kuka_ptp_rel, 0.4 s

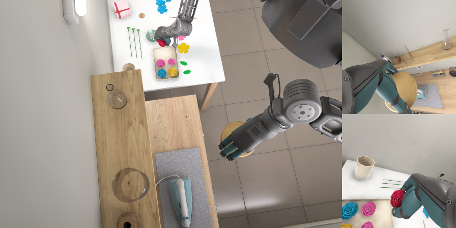R joints -38 61 -14 107 -1 -64 119, 259 -512 170, 0 0 -100, 38 -93 0, 19, tips 15 21 124, 16 68 125, 7 44 72, -10 41 65. L joints 120 42 -89 106 -93 84 -122, 520 110 779, -1 0 -100, -99 14 1, 94, tips 15 11 123, 21 -98 125, 4 -99 125, -12 -94 122. Torso joints 623. Base. Camera 740 79 1536, -17 -19 -97, -73 68 0

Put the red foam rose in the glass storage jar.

R: PTP_REL {A1 -0.64, A2 0.98, A3 0.77, A4 1.99, A5 0.61, A6 -1.04, A7 -0.44}
R: GRIP(17.9)
L: GRIP(79.0)
